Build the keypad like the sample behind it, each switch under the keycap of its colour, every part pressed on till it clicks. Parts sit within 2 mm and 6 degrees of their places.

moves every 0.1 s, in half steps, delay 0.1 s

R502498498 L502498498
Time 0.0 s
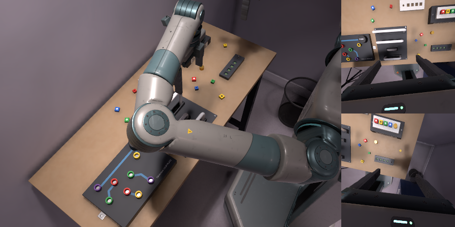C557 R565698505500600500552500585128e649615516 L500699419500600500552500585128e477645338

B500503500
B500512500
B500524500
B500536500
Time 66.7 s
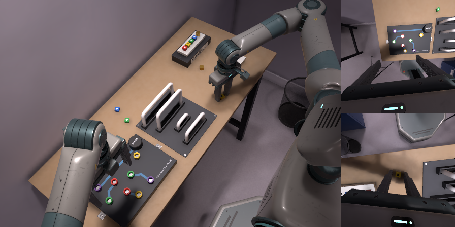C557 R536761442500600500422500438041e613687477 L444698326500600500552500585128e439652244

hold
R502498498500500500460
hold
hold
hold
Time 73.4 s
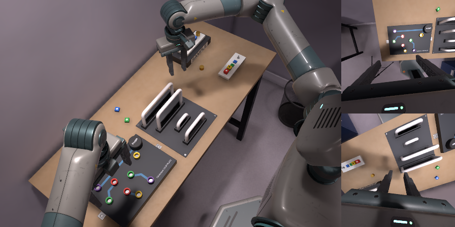C557 R487721445501600500411501455041e570669472 L444699326500600500552500585128e439652244

R355498417500422502500
R357506417500424502500
R359520418498426502500
R362538422498428502500
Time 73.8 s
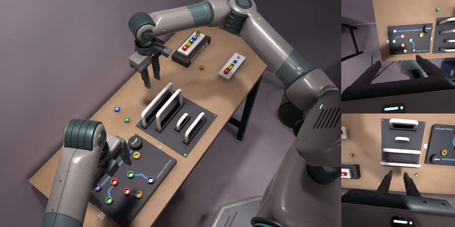C557 R460722430501600500443501418041e539668457 L444699326500600500552500585128e439652244

R372564428500430502500
R388592437501434504500
R412614452501440504500
R437628467501446504500
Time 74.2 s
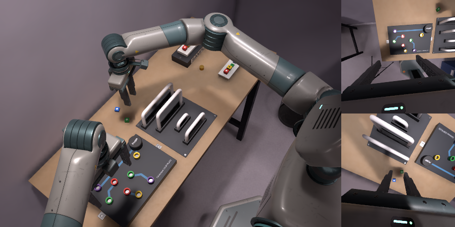C557 R443732420501600500473500404041e525672446 L444699326500600500552500585128e439652244

R463622481500458502500
R482600492500472502500
R493570497
hold
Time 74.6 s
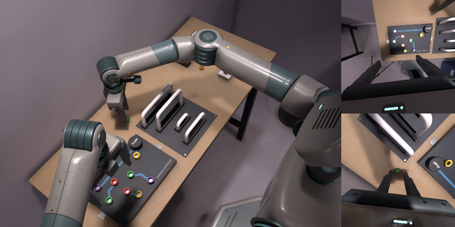C557 R436751416501600500496500400041e518683439 L444699326500600500552500585128e439652244

R502516500
hold
hold
hold
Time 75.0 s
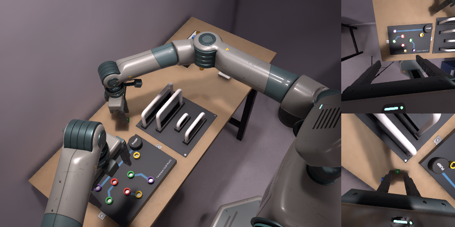C557 R435754416500600500497500400041e518686439 L444699326500600500552500585128e439652244

hold
hold
R505498503
hold
R505498503
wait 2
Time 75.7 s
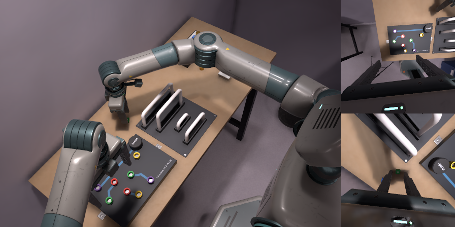C557 R436754417500600500497500400041e518686439 L444699326500600500552500585128e439652244

R504516501
R505532503500498502500
R505540503
R504536501
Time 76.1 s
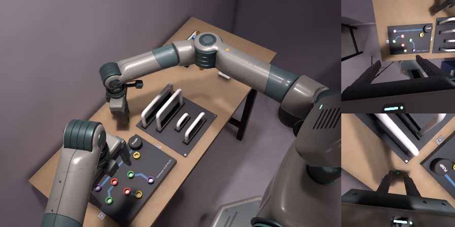C557 R436757417500600500498500400041e518687439 L444699326500600500552500585128e439652244

R504524499
hold
hold
hold
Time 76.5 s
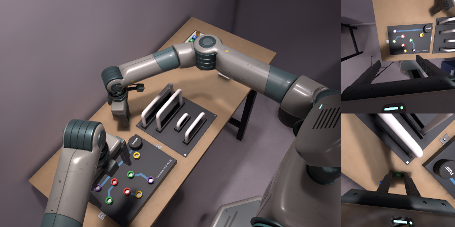C557 R436761417500600500498500400041e519690440 L444699326500600500552500585128e439652244

hold
R502498502500500500460
hold
hold
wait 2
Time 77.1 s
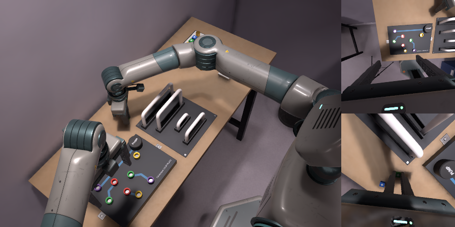C557 R436761417500600500498500400018e518690440 L444699326500600500552500585128e439652244

hold
R504480501
R507446503500498500500
R511410506500494500500
R521380510498488500500
R534368517498482500500
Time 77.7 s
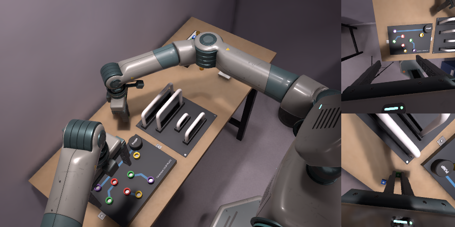C557 R436755417500600500499500400018e519686440 L444699326500600500552500585128e439652244

R551366528500480500500
R570378538500478498500
R588394548500476498500
R603414559500474498500
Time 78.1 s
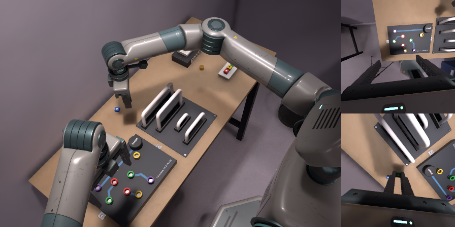C557 R443734421499600500509500400018e525675446 L444699326500600500552500585128e439652244

R617436565500474498500
R624456569500474498500e604482573
R630474572500474498500e614492573
R631486574500472498500
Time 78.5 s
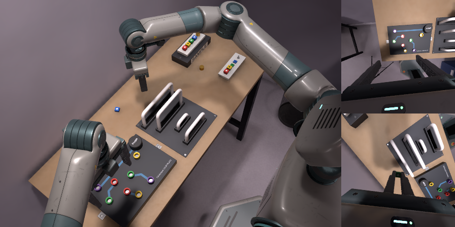C557 R463722432499600500526501403018e545669461 L444699326500600500552500585128e439652244

R633496573500472498500
R633502573498472498500
R633504573498472498500
R631506574500472498500
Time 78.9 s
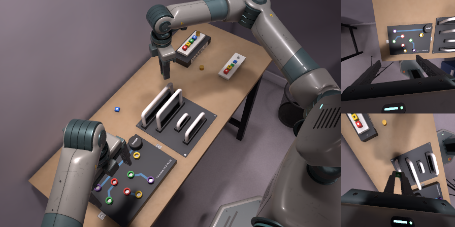C557 R481721443499600500539500408018e561670469 L444699326500600500552500585128e439652244

R630508572500472498500
R630512572500472498500
R630514572500472498500e629520521
R628518570500472500500e634516514
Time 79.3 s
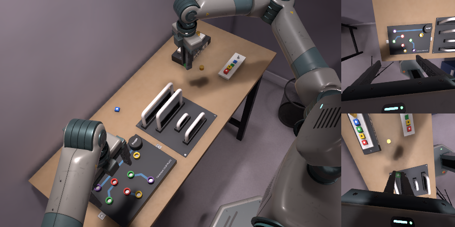C557 R505723456499600499555500416018e589675477 L444699326500600500552500585128e439652244

R628522570500472500500
R628528568500474500500
R626536569502474498500
R621546568502476498500
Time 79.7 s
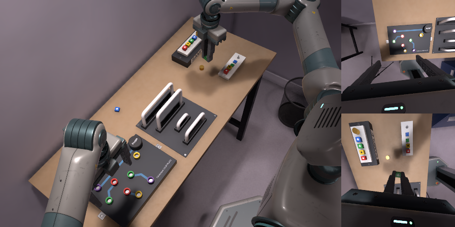C557 R525727468499600499567500426018e611678477 L444698326500600500552500585128e439652244

R617558565502476498500
R607572558500478500500
R591586550500480500500
R569590536500484500500
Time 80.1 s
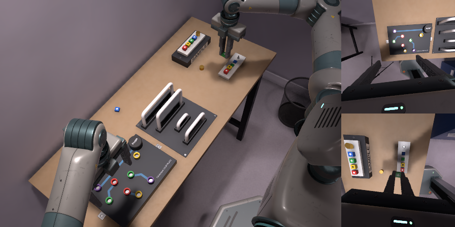C557 R542735478500600499575500434018e626682475 L444698327500600500552500585128e439652244

R544584521
R523562509502494500500
R509534502
hold
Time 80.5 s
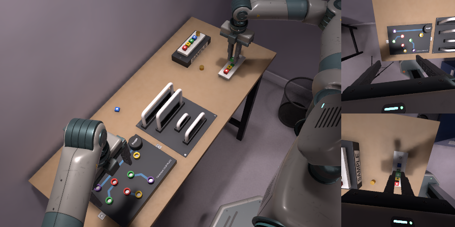C557 R551749483500600499580499440018e635685472 L444698327500600500552500585128e439652244

hold
hold
R502498498
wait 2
R499498496
R499498494
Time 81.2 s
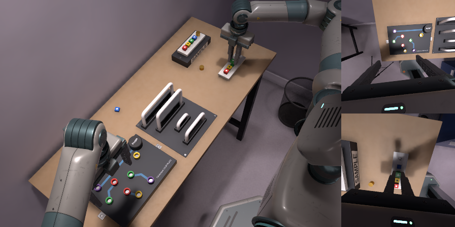C557 R551751483500600500580500440018e636686472 L444698327500600500552500585128e439652244

hold
hold
hold
R499504496
R499512494
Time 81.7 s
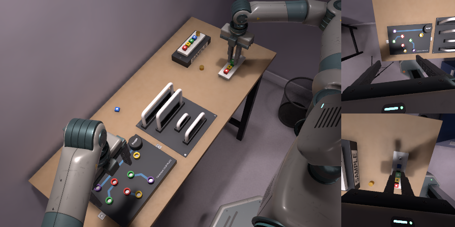C557 R551751483500600500580500440018e635686472 L444698327500600500552500585128e439652244

R499518494
R499520496
hold
R502506498
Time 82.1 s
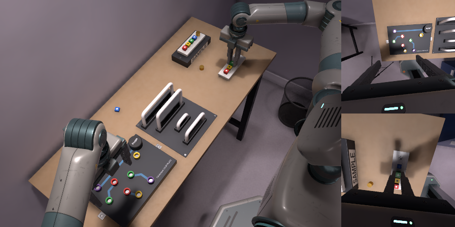C557 R551754482500600500580500440018e635686472 L444698327500600500552500585128e439652244

hold
hold
R502506498
R502512498
R502518498
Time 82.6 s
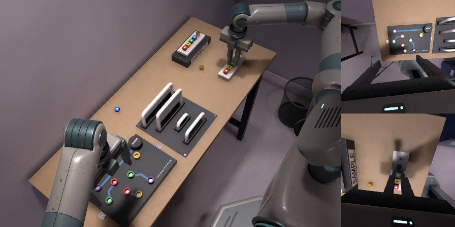C557 R550755482500600500580500440018e635686472 L444698326500600500552500585128e439652244

R502522498
hold
hold
R502512498
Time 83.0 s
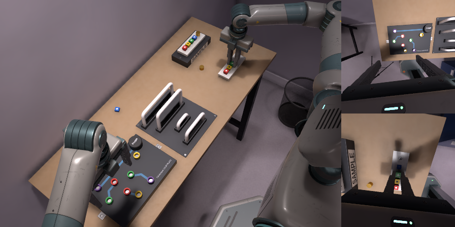C557 R551755482500600500580500440018e635686472 L444699326500600500552500585128e439652244

R502502498
R502500498
hold
hold
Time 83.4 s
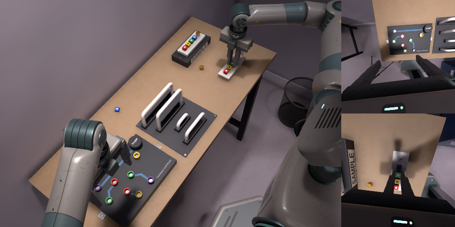C557 R551755482500600500580500440018e635687472 L444699327500600500552500585128e439652245

hold
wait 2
R502500498500500500523
hold
hold
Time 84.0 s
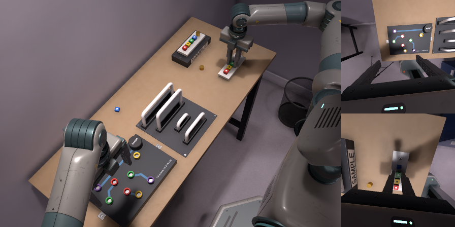C557 R551755482500600500580500440038e635687472 L444698327500600500552500585128e439652244

hold
R497480497
R489450494500498500500
R470420486
R447402475500494500500e442476517 Le498504502
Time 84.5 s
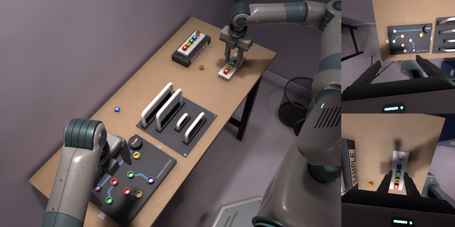C557 R550751482500600500580500441041e634686473 L444698327500600500552500585128e439652244

R422402464500492500500
R402410456500490500500
R389426451500490500500
R380440448500488500500
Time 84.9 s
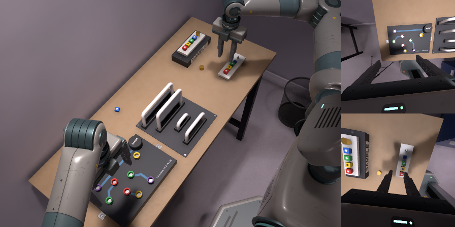C557 R537736477500600499583500444041e619681476 L444698327500600500552500585128e439652245

R375452445500488500500
R371460444500488500500
R369466443500488500500e358478496
R369472443500488502500e358474488
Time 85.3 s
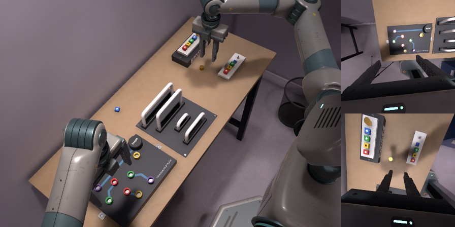C557 R519729470500600499586499449041e602679478 L444698327500600500552500585128e439652245

R369478443500486502500
R369482443500486502500
R368484441500486502500
R368488441502488502500
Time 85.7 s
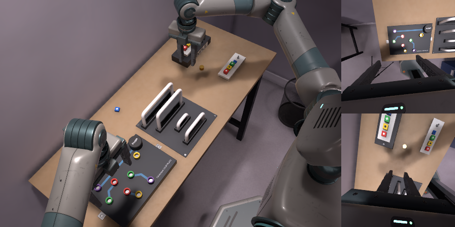C557 R497725461500600499590499456041e580675475 L444699326500600500552500585128e439652244

R368490441502486502500
R369492443500486502500
R369496443500486502500
R367498443500488502500
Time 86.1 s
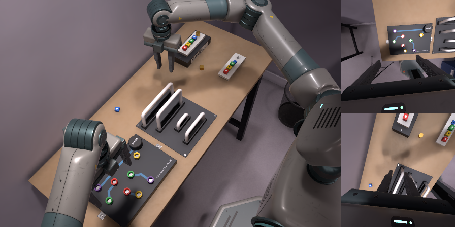C557 R476724452501600499593499462041e557673468 L444699326500600500552500585128e439652244

R367504443500488502500
R369510443502488502500
R371522444502488502500
R375536445502488502500
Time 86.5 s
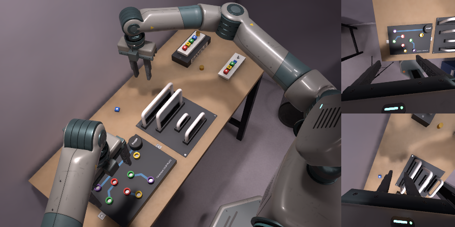C557 R454724442501600499595499469041e536672456 L444699326500600500552500585128e439652244

R383554450500488502500
R394574456500488502500
R412594464500490502500
R435610473503490503500
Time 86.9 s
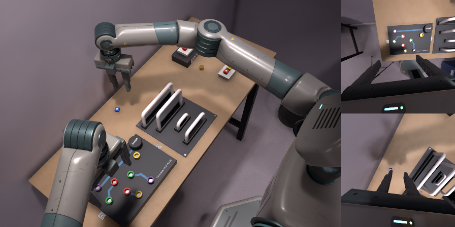C557 R434732434501600499597499476041e518675438 L444699326500600500552500585128e439652244

R460608484
R478594493501494504500
R492568500500498502500
hold
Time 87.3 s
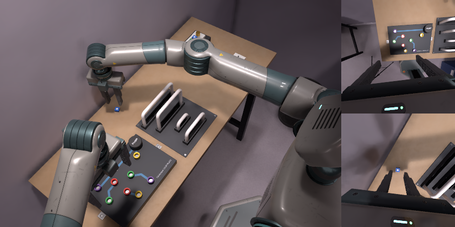C557 R424749430501600500598499480041e510684428 L444699326500600500552500585128e439652244

hold
R504502499
hold
hold
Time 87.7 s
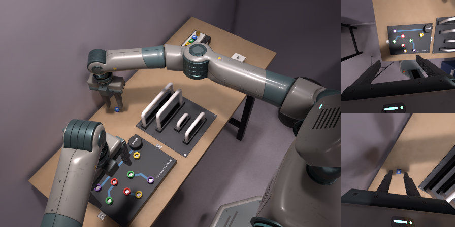C557 R424754430500600500598500480041e509687427 L444699326500600500552500585128e439652244

hold
hold
R506498501
R507498503
hold
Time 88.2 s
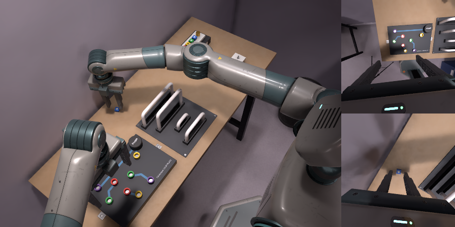C557 R424754430500600500598500480041e509687427 L444699326500600500552500585128e439652244

R507498503
hold
hold
R504498499
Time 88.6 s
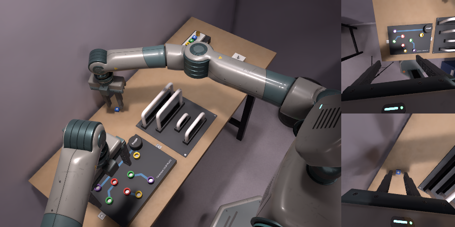C557 R424754431500600500598500480041e510687428 L444699326500600500552500585128e439652244

R504500499
R504514499500498500500
R506530501
R506540501
R506538501
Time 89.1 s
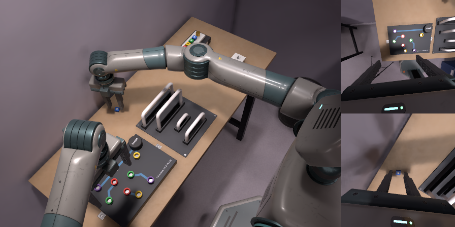C557 R424758430500600500598500481041e510689428 L444699326500600500552500585128e439652244

R504524499
R504510499
hold
hold
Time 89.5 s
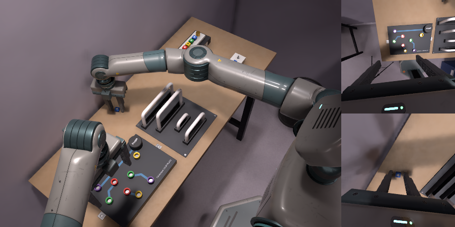C557 R424761430500600500598500481041e510690428 L444699326500600500552500585128e439652244

hold
R504498501500500502460
hold
hold
R504498499
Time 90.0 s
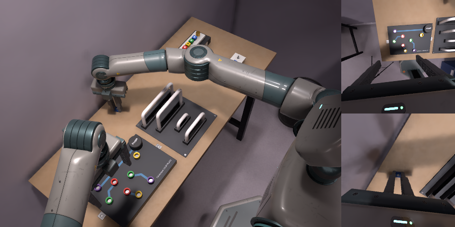C557 R424761431500600500598500481018e510691429 L444699326500600500552500585128e439652244

R504494499
R506468501
R513434503500502500500
R529394510500504500500
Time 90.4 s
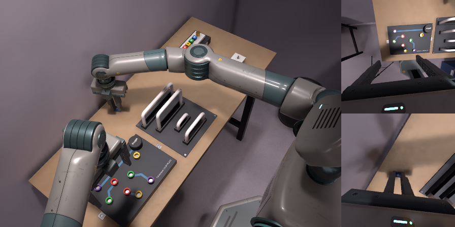C557 R425759431500600500598500481018e511690429 L444699326500600500552500585128e439652244

R549370520498508500500
R574366531498510500500
R597374542498512498500
R620394552500512498500
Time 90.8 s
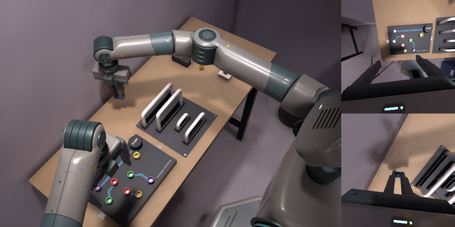C557 R432740434499600500597501477018e517680437 L444699326500600500552500585128e439652244

R634412559500512498500
R645432562500512498500
R651446565498514498500
R655460564498514498500
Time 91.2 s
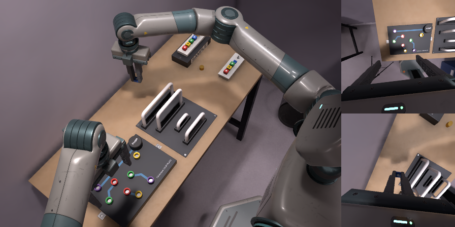C557 R453726443499600501596501470018e534673454 L444699326500600500552500585128e439652244

R658472566498514498500
R658482568499514496500e640498568
R658488568499514496500
R658494568500516498500
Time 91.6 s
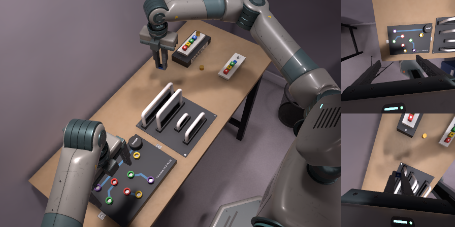C557 R478721454499600500593501463018e557672468 L444698326500600500552500585128e439652244

R660500567500516498500
R660504567500516498500
R658508566500514498500
R656514566500514498500
